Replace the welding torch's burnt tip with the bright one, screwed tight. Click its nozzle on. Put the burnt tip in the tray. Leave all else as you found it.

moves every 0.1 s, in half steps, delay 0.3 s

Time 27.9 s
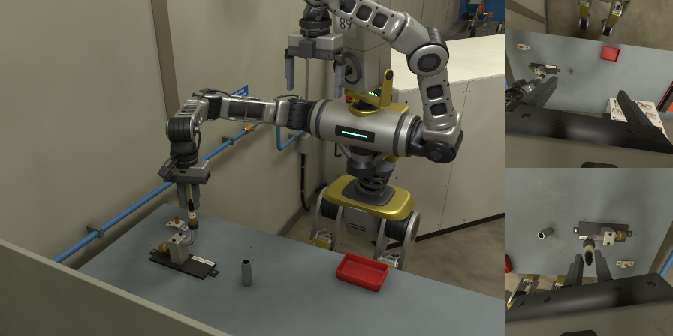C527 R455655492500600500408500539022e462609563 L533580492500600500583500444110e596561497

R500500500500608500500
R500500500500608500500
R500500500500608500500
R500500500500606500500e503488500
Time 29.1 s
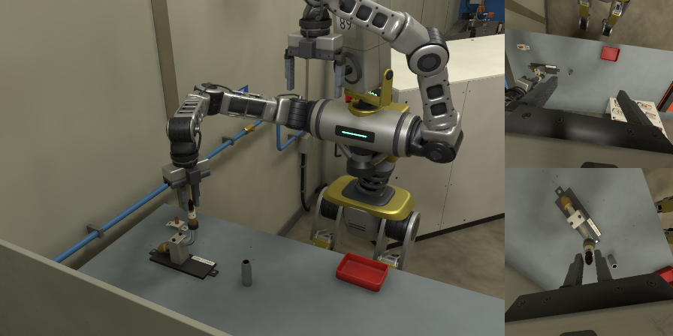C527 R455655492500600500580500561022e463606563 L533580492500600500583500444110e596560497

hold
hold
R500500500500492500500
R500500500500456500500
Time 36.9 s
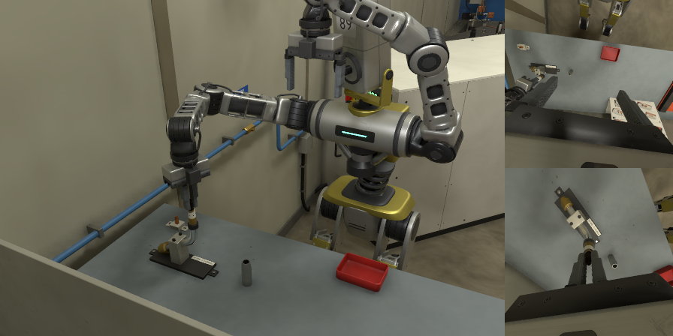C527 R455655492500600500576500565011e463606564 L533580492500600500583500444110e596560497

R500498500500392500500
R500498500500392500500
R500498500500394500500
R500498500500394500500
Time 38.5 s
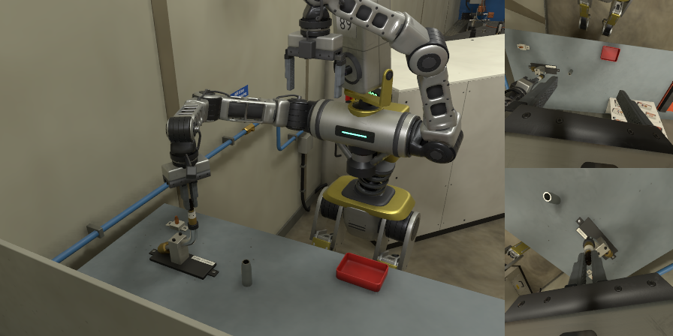C527 R455655492500600501427500432011e461611563 L533580492500600500583500444110e596561497

R500496500500392500500
R500496500500392500500
R500496500500392500500
R500496500500394500500
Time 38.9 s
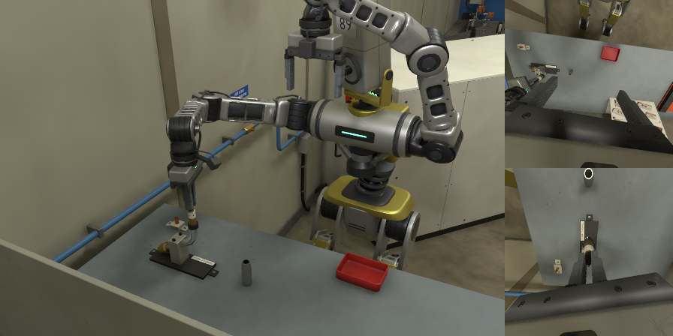C527 R455655492500600500499500400011e461612563 L533580492500600500583500444110e596561497

R500496500500394500500e500500500
R500496500500400500500
R500496500500436500500
hold
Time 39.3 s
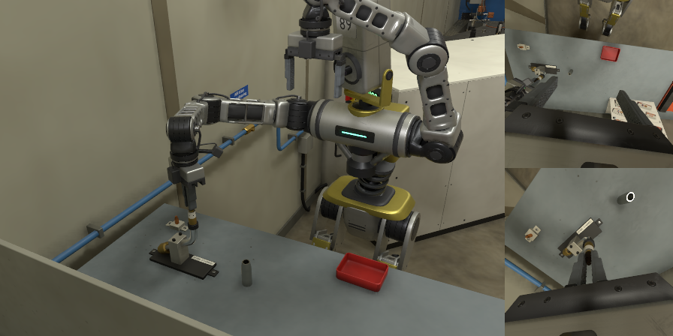C527 R455655492500600500571500429011e461613563 L533580492500600500583500444110e596560497

R500496500500496500500
hold
hold
R500500500
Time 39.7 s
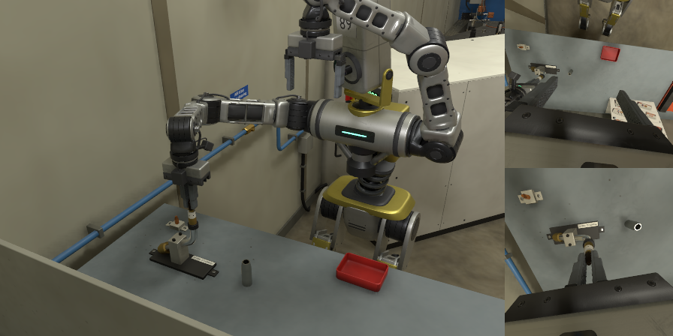C527 R455655492500600500592500461011e461613562 L533580492500600500583500444110e597560497

hold
hold
hold
R500500500500500500511
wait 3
R500500500500502500500
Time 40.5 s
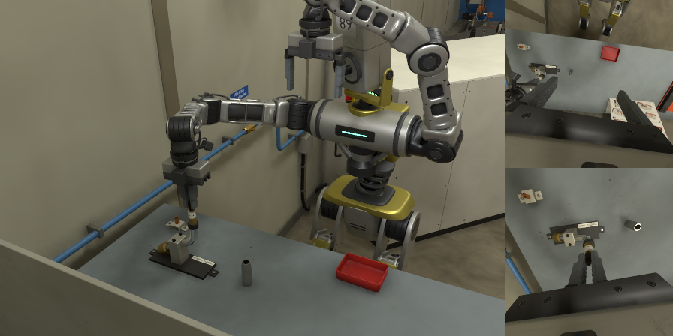C527 R455655492500600500592500462022e461613562 L533580492500600500583500444110e597560497

R501500502500536500500
R501498502500580500500
R500498500500602500500
R500500500500606500500
R500500500500608500500
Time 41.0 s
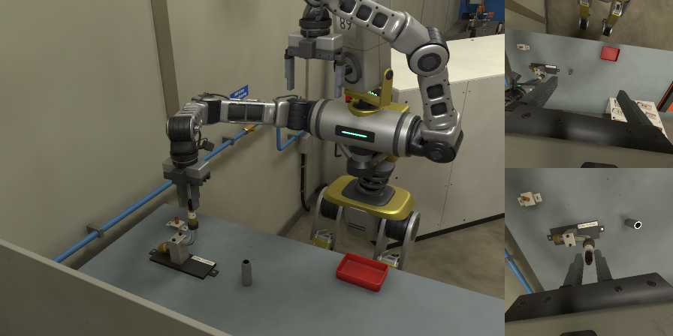C527 R455655492500600500583500445022e461613563 L533580492500600500583500444110e597560497

R500500500500608500500
R500500500500608500500e501490502
R500500500500608500500
R500500500500608500500
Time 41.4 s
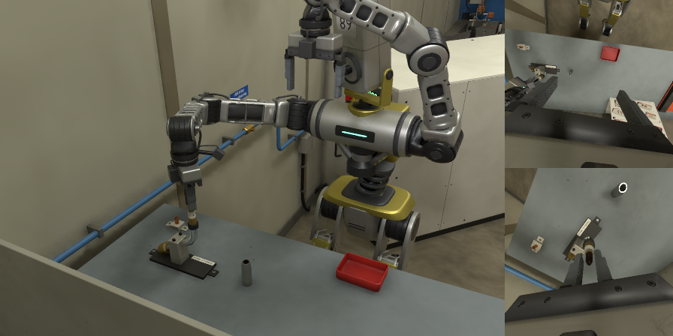C527 R455655492500600500518500402022e461613563 L533580492500600500583500444110e597560497

R500502500499608498500
R500500500499608498500
R500500500500606500500
R500500500500606500500e502492499
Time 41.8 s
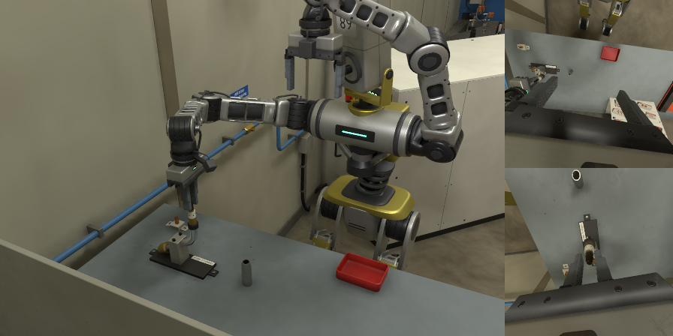C527 R455655492500600500442500419022e461612563 L533580492500600500583500444110e597560497

R500500500500608500500
R500498500500608500500
R500500500500608500500
R500500500500608500500
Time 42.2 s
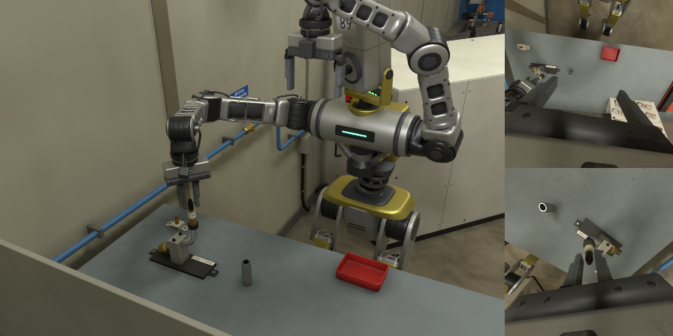C527 R455655492500600500401500485022e461611563 L533580492500600500583500444110e597560497

R500500500500606500500e501492502
R500500500500606500500
R500500500500608500500
R500500500500608500500
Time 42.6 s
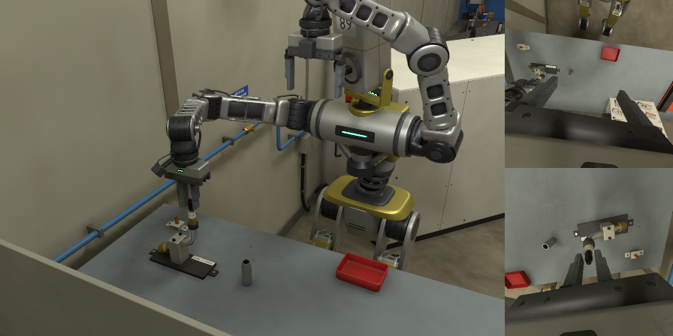C527 R455655492500600500421500561022e462610563 L533580492500600500583500444110e597560497

R500500500500608500500e503490500
R500500500500608500500
R500500500500608500500
R500502500502606499500
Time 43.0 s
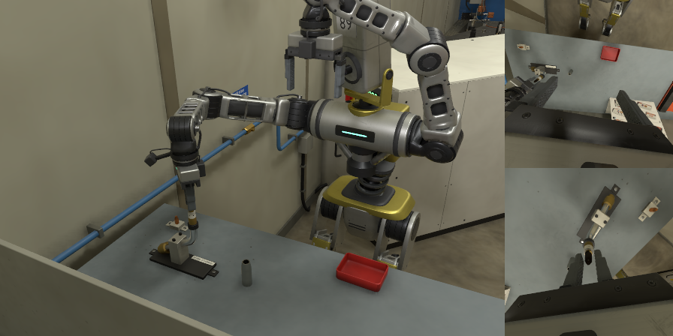C527 R455655492500600500490500599022e462608564 L533580492500600500583500444110e597560497

R500500500499604498500
R500500500500572500500
R500500500500530500500
hold
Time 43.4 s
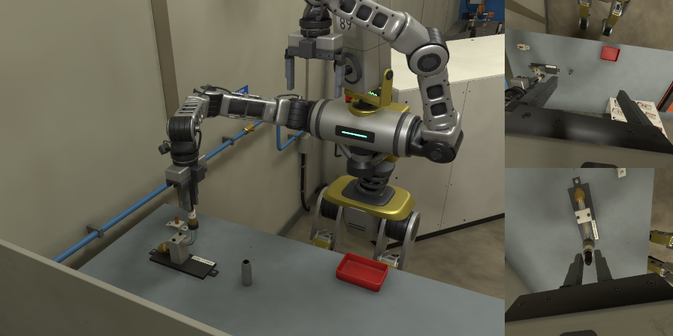C527 R455655492500600500564500577022e462607564 L533580492500600500583500444110e596560497

hold
R500500500500498500478
hold
R501500502
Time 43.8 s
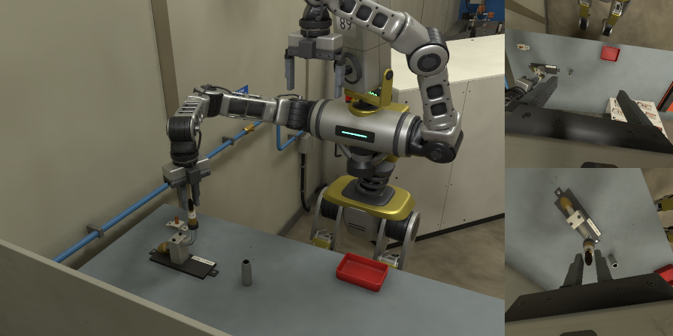C527 R455655492500600500580500560022e462607564 L533580492500600500583500444110e596560497

hold
R501500502500498500500
R501500502500464500500
R501500502500420500500e500498500
R501500502500398500500
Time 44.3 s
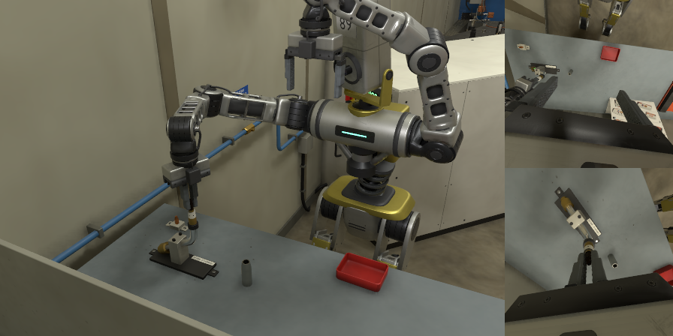C527 R455655492500600500580500561011e462607564 L533580492500600500583500444110e596560497

R501500502500392500500
R501498502500392500500
R501498502500392500500
R501498502500390500500
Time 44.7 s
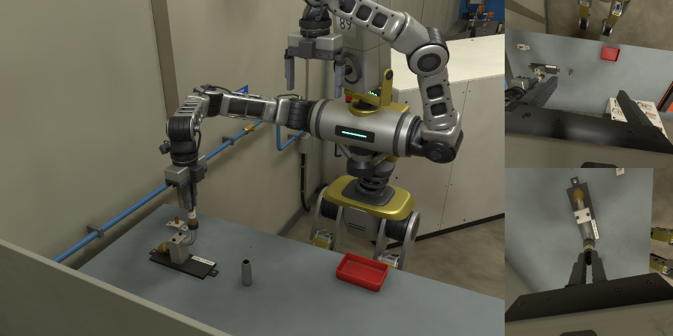C527 R455655492500600500534500594011e462608563 L533580492500600500583500444110e596560497

R501498502500390500500
R501498502500392500500
R501498502500392500500e500500500
R501498502500390500500
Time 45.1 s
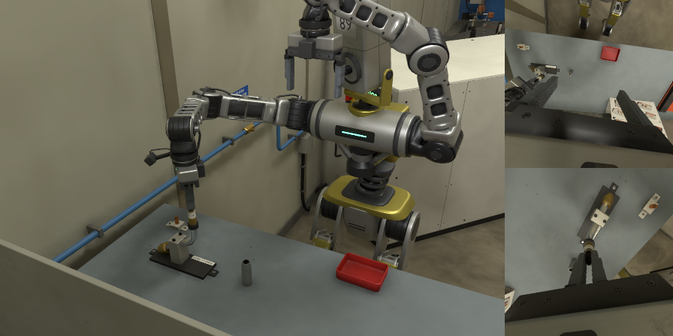C527 R455655492500600500455500589011e462610563 L533580492500600500583500444110e597560497

R501498502500390500500
R501498502500392500500
R501498502500392500500
R501498502500390500500
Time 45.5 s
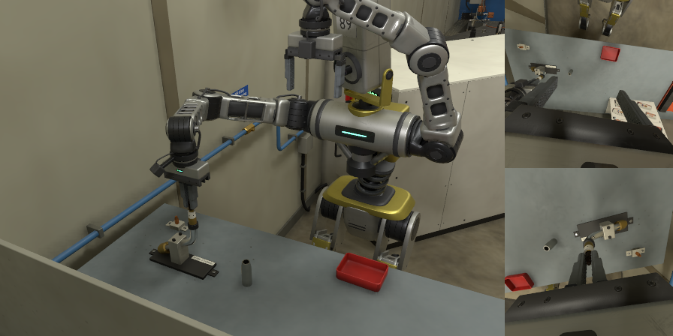C527 R455655492500600500404500530011e462610563 L533580492500600500583500444110e597560497

R501498502500390500500
R501498502500392500500e500498503
R501496502499392498500
R501496502500390500500
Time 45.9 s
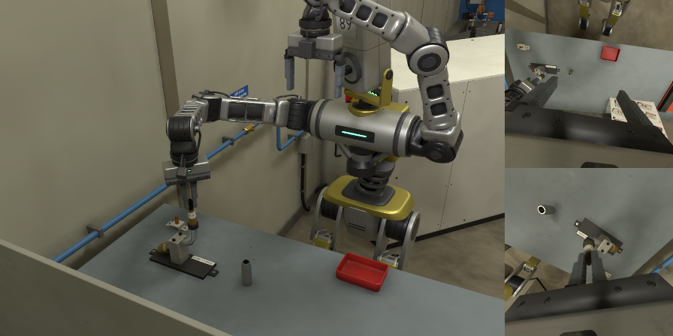C527 R455655492500600500412500452011e461612563 L533580492500600500583500444110e597560497

R501496502500390500500
R501496502499392498500
R501496502500392500500
R501496502500392500500
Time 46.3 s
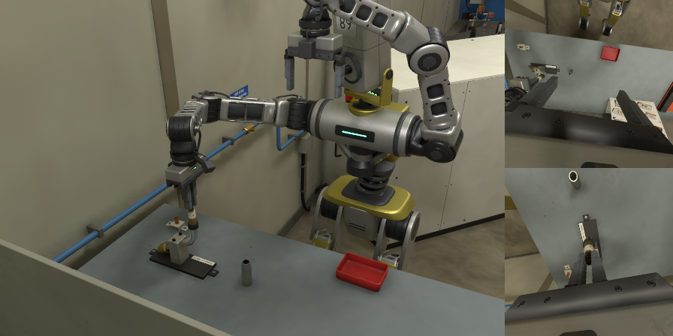C527 R455655492500600500475500403011e461612563 L533580492500600500583500444110e597560497

R501496502500392500500
R501496502500392500500e501494502
R501496502500396500500
R501496502500430500500
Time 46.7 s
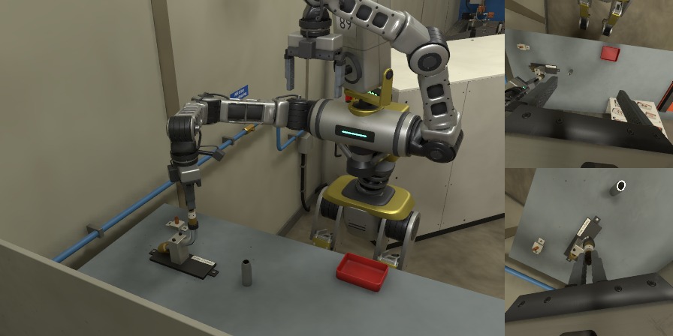C527 R455655492500600500552500415011e461614563 L533580492500600500583500444110e597560497

R501496502500472500500
R501496502500494500500
hold
R501496502500500500511
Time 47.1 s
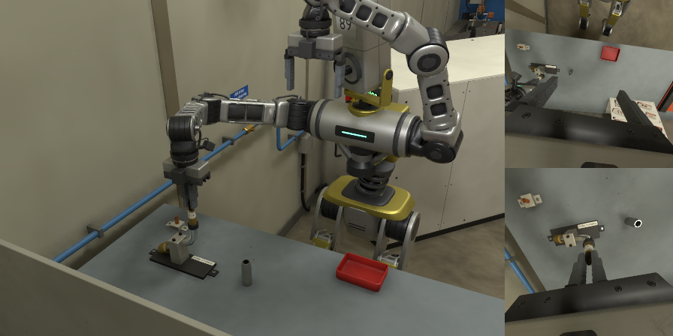C527 R455655492500600500592500461011e461613563 L533580492500600500583500444110e596560497

hold
hold
hold
R499502498500504500500
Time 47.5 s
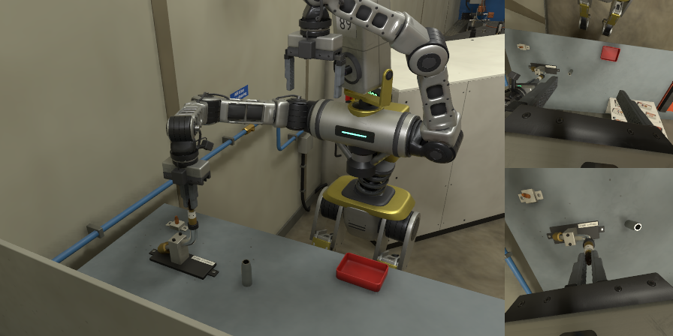C527 R455654492500600500592500462022e461613563 L533580492500600500583500444110e596560497

R500502500500538500500
R500502500500580500500
R500502500500602500500
R500500500499606498500
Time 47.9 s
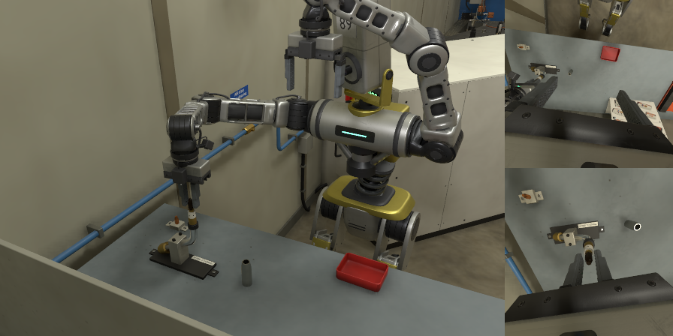C527 R455654492500600500591500458022e461613563 L533580492500600500583500444110e596560497

R500500500499606498500
R500500500500608500500
R500500500500608500500e502490499
R500500500500608500500
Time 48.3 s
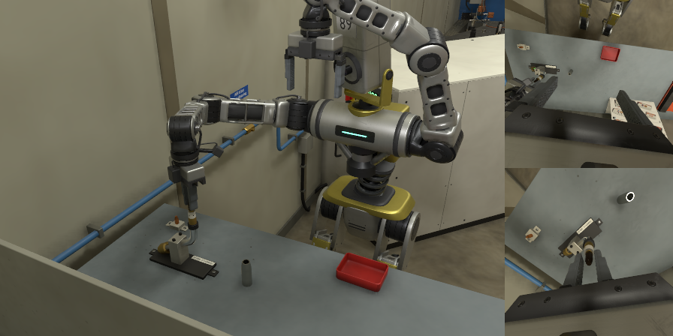C527 R455655492500600500538500407022e461613563 L533580492500600500583500444110e596560497

R500500500500608500500
R500500500499608498500
R500500500499606498500
R500500500500606500500
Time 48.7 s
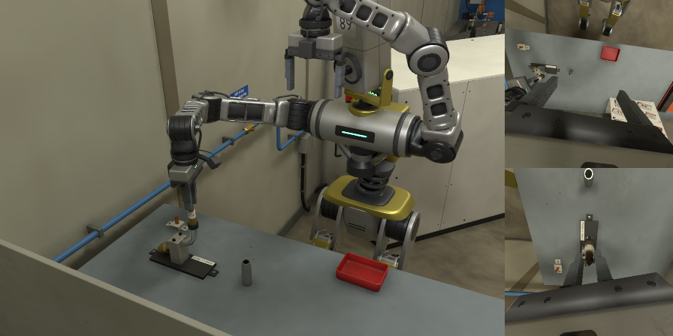C527 R455655492500600500459500409022e461612563 L533580492500600500583500444110e596560497

R500500500500608500500e502490499
R500500500500608500500
R500500500500608500500
R500500500500608500500
